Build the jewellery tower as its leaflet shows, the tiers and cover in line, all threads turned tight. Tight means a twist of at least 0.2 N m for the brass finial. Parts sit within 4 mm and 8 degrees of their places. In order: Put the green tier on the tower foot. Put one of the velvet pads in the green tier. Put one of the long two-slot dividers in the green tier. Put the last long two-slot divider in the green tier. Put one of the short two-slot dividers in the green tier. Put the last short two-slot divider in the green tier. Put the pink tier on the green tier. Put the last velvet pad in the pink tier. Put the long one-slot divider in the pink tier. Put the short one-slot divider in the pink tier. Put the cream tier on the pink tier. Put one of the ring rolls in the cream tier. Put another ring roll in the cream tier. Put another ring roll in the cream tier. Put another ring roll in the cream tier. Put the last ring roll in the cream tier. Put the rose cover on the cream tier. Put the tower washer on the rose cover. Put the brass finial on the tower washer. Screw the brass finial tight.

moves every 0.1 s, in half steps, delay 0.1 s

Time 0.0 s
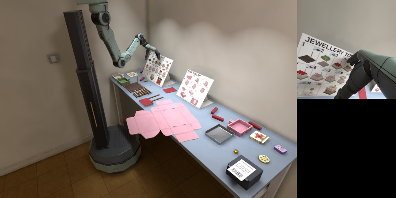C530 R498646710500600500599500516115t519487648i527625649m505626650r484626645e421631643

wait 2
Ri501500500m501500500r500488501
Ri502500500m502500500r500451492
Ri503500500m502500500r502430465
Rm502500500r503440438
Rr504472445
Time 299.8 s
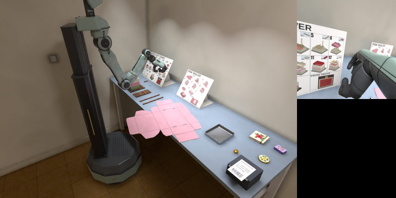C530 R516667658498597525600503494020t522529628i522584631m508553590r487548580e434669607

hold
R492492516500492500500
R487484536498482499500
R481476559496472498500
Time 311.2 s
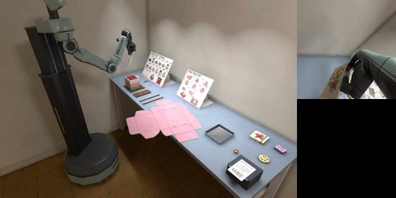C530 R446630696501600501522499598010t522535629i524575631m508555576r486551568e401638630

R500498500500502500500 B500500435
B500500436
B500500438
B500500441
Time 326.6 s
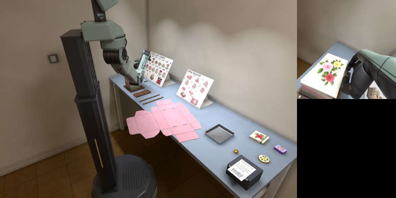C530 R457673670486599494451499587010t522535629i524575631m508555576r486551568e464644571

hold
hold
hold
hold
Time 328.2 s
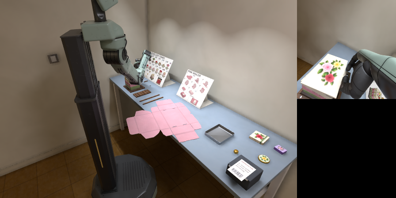C530 R457673670483598492450499586010t522535629i524575631m508555576r486551568e465643572

R499500497
R500500496499502502500
R502500496
R503500499
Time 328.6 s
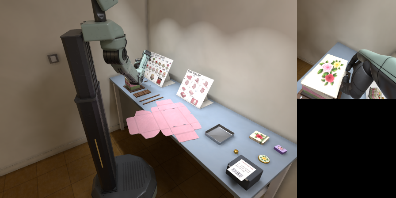C530 R457673670483598492450499587010t522535629i524575631m508555576r486551568e465643571

R500500500
R499500502
R499502502499500502500
R500504500498500504500
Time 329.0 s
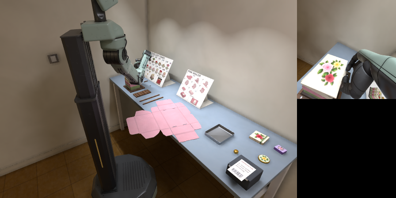C530 R457673670482598491450499587010t522535629i524575631m508555576r486551568e465643572

hold
Rt502508497
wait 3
R498498499
R498494499
R500494500
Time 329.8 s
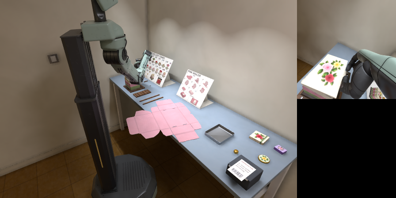C530 R457673670481598491450499587010t522535629i524575631m508555576r486551568e466643572

R501496498
hold
hold
hold
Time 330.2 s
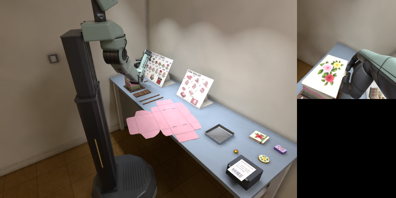C530 R457672670481598491450499587010t523535629i524575631m508555576r486551568e466643572

R498500499499498502500
R497502501496498503500
R498502499
R499502497
R501500498
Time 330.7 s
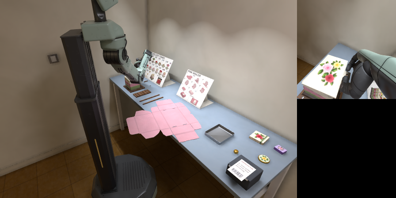C530 R457672670480597489449500586010t522535629i524575631m508555576r486551568e466642573

R501500498499500502500
R500500500
R499500502
R496500500
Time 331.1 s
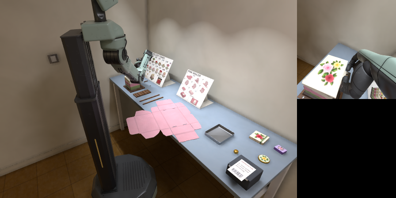C530 R457673670479597488449500586010t523535629i524575631m508555576r486551568e466641573

hold
R497500496
R500500496
R502502496
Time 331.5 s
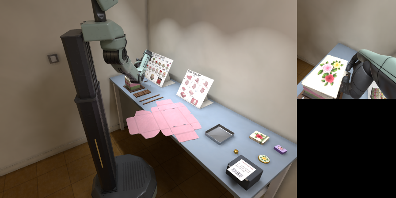C530 R457672670479597488449499586010t522535629i524575631m508555576r486551568e466641573

R501502498499500502500
R500500500
R497500501
R496500500
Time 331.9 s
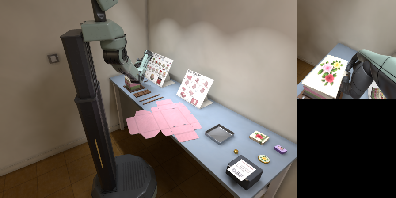C530 R457673670478597488449499586010t523535629i524574631m508555576r486551568e467641573

hold
R499502497499500502500
R499504497498500504500
R499504497
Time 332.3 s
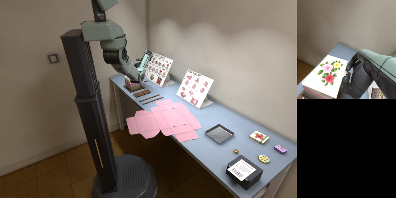C530 R457673670478597488449499586010t522535629i524575631m508555576r486551568e467641574

hold
R499504497
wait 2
R499498497
R499494497
R499494497
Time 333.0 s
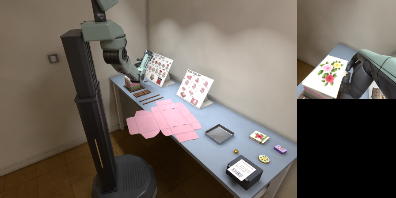C530 R457672670477596487449499586010t522535629i524575631m508555576r486551568e467640574

hold
hold
hold
hold
R498500499498500504500
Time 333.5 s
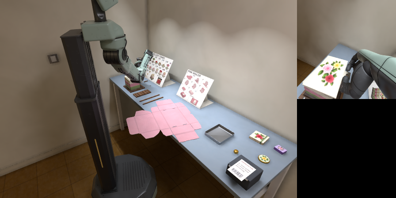C530 R457672670477596487449499586010t523535629i524574631m508555576r486551568e467640574

R498502499497500505500
R501502498
R501502498499500502500
R500502500
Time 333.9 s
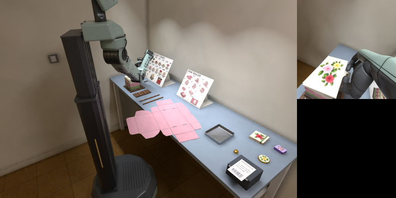C530 R457672670474596486449499586010t523535629i524575631m508555576r486551568e468640574

R497500501
R496500500
R496500498499500502500
R497500496
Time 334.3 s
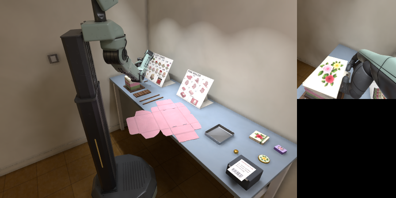C530 R457672670474595485449499586010t522535629i524575631m508555576r486551568e468639574

R498500495
R500502496
R501502498
R500500500
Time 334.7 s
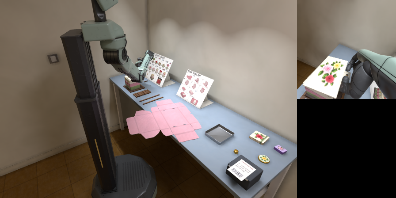C530 R457673670473595485449499586010t522535629i524575631m508555576r486551568e468639574

R497500501
R496500500
R495500497t503508496i501491495
R495500496499500502500
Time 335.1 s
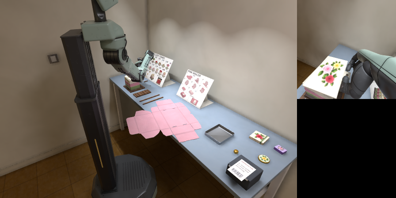C530 R457673670473595485449499586010t522535629i524575631m508555576r486551568e468639575

R498502495
R501504498499500502500
R502504501499502502500
R504500502499502502500
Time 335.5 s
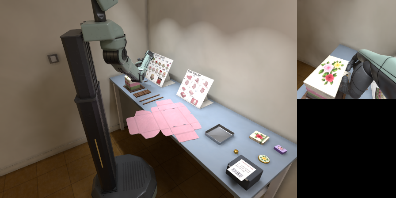C530 R457673670472595484449499586010t525535629i524574631m508555576r486551568e468639575

hold
R500498500
hold
hold
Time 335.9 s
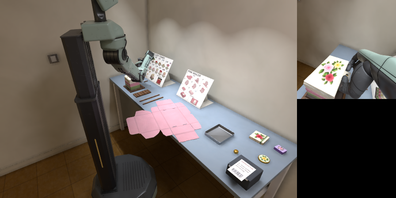C530 R457673670471594484449499586010t525535629i524574631m508555576r486551568e468639575

hold
R502504501497494505500
R502510501496490509500
R504512502495492511500t499509496
R504510502495494511500
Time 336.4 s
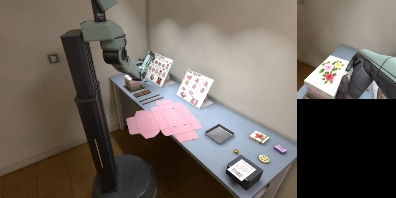C530 R457674670469593481446499584010t526535629i524574630m508555576r486551568e470636576

R501504503497496507500
hold
R498500499
R498502499500500500500
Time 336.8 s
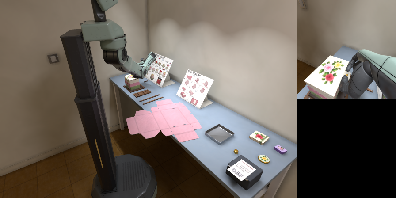C530 R457676670465591478444498583010t525535629i524574630m508555576r486551568e472633579

hold
R501500498499500502500
R501502498498500504500t498509496
R502504501498500504500
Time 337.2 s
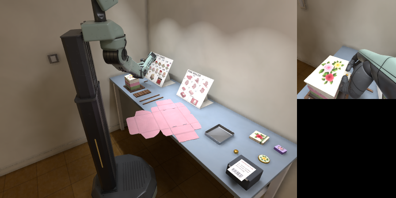C530 R457676670464590477444498583010t525535629i524574631m508555576r486551568e472632579

hold
hold
hold
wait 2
R500504500496502503500
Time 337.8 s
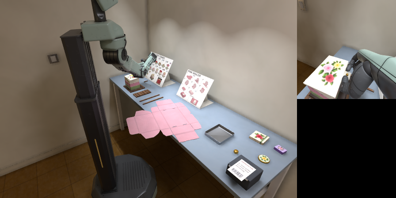C530 R457676670463590477444498583010t524535629i524574631m508555576r486551568e472632579

R500508500493506506500t499506497i501493497
R500506500494504504500t500502499i501498499
Rt501500500i500501500
Rt501499500
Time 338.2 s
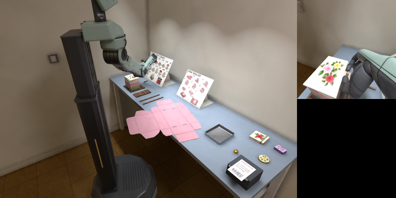C530 R457678670460588474446500584010t524535629i524575631m508555576r486551568e473631580

Rt500498500
R500500500t500498500i500503500m500500501r500499501
Rt499495500i499506500m500499506r500498506
Rt499495500i499507500m500498509r500497508
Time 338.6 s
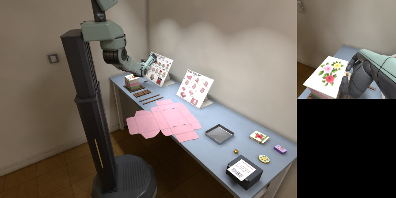C530 R457678670460588474446500584015t524532629i524578631m508554577r487550569e473631580

Rt498497500m500498509r500498508
Rm500500507r500499506
Rm500500505r500500504
hold
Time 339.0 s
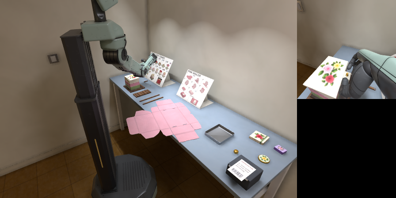C530 R457678670460588474446500584019t522529629i523583631m508553588r487548578e473631580

hold
R500480500500502500500t500501500
R497464501501506498500
R491468500502514492500
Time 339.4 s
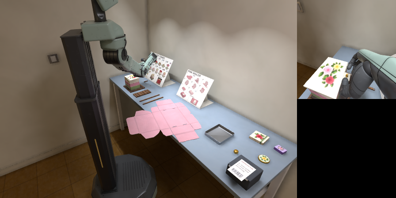C530 R457675670460588475447500585019t522530629i523583631m508552589r487548579e473631580

R484480501502524487500
R479484501502530486500
R479484503502532486500
R476488504504538482500
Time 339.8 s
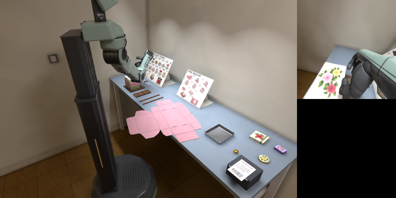C530 R453670671465593485467503594018t522530629i523583631m508552589r487548579e466642573

R471488506504546478500
R466492506502550477500
R464494505501552474500
R465502508498554472500
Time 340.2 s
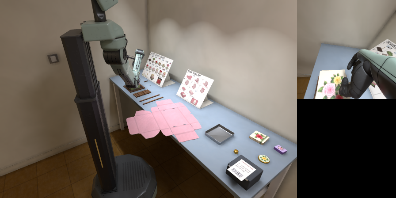C530 R448668673476597496500504600018t522530629i523583631m508552589r487548579e457648568

R467508509492554474500
R469514510490554475500
R468518511486556473500
R470522512484554473500
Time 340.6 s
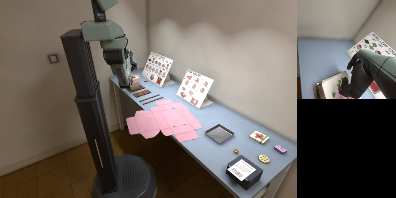C530 R442670675493600497542505591018t522530629i523583631m508552589r487548579e443649568

R472520511487548476500
R476520509487542481500
R481518507488536483500
R487514505491528487500
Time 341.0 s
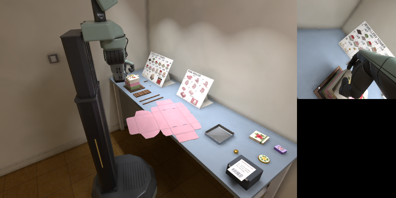C530 R436675676507599485574504567018t522530629i523583631m508552589r487548579e430636579

R489514504494522488500
R489514504495520491500
R489514504495520491500
R492516503494516493500
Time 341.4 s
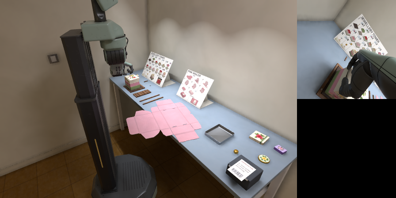C530 R434678677511597480583502556018t522530629i523583631m508552589r487548579e426628584

R495524502495510496500
R497524501499504497500
R498512499
hold
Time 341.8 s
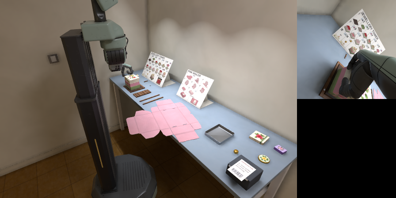C530 R434683677513596477587500550018t522530629i523583631m508552589r487548579e423619588

R500500500
hold
hold
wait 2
R500500496500498500500
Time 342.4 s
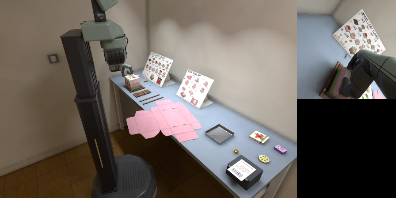C530 R434683677513597477587500550018t522530629i523583631m508552589r487548579e423619588

R501500494500496500500
R502500492500494500500
R502500492
R501500494500498500500
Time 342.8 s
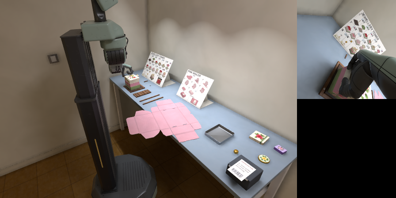C530 R434683676514597478585500552018t522530629i523583631m508552589r487548579e423624586

hold
hold
Rt500500499
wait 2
R498498504
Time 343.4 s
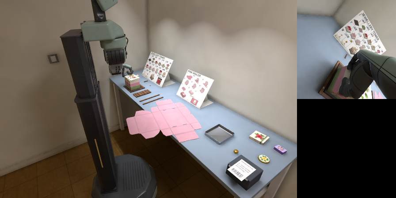C530 R434683676514597478585500553018t522530628i523583631m508552589r487548579e424625585

R497494505
R496482503
R498470499
R503464493505500503500t500500501
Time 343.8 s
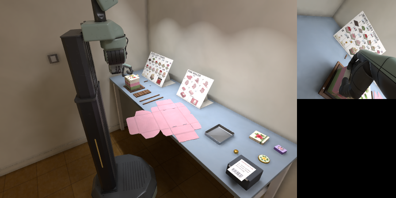C530 R433680676514597478585500553018t522530628i523583631m508552589r487548579e423624586

R507464481508500506500
R509466476508498506500
R509474471510498507500
R512488466514498509500
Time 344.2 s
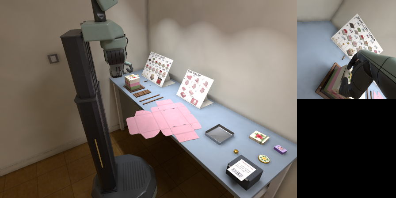C530 R434673674511598483584500554019t522530629i523583631m508552589r487548579e425632581

R514496462515498511500
R514498460516500512500
R515498459516500512500
R516500452518498513500
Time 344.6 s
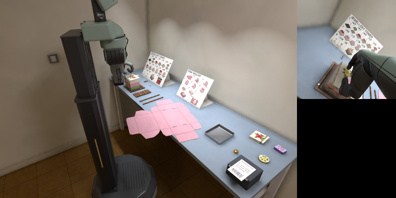C530 R436671666503600496584500555018t522530629i523583631m508552589r487548579e429645570

R517504446522498515500
R519508442524498516500
R522510440525498518500
R522514435526496519500
